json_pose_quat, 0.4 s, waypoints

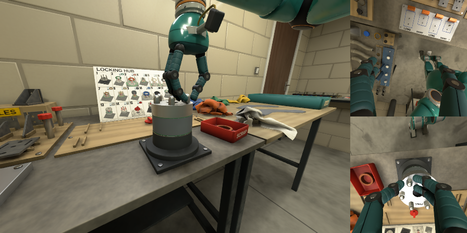R 367 -259 1001, 0 0 -100, 20 98 0, 17, tips 0 -17 146, 12 17 147, -12 17 146. L 339 403 1263, 0 0 -100, 0 -100 0, 126, tips 0 75 145, 12 -74 147, -12 -74 147. Base. Head -40 15. Camera 175 -60 1021, 74 -62 -26, -64 -77 0
{"right": {"position": [0.367, -0.259, 1.001], "rotation": [0.001, 0.101, 0.995, 0.000], "gripper": 0.017, "thumb": [0.000, -0.017, 0.146], "index": [0.012, 0.017, 0.147], "middle": [-0.012, 0.017, 0.146]}, "left": {"position": [0.339, 0.403, 1.263], "rotation": [0.000, 1.000, 0.000, 0.002], "gripper": 0.126, "thumb": [0.000, 0.075, 0.145], "index": [0.012, -0.074, 0.147], "middle": [-0.012, -0.074, 0.147]}, "base": [0.000, 0.000, 0.000], "head": [-0.698, 0.262]}

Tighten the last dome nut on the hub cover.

{"right": {"position": [0.368, -0.258, 1.001], "rotation": [0.002, -0.363, 0.932, -0.001], "gripper": 0.018, "thumb": [0.000, -0.018, 0.146], "index": [0.012, 0.017, 0.146], "middle": [-0.012, 0.018, 0.146]}}
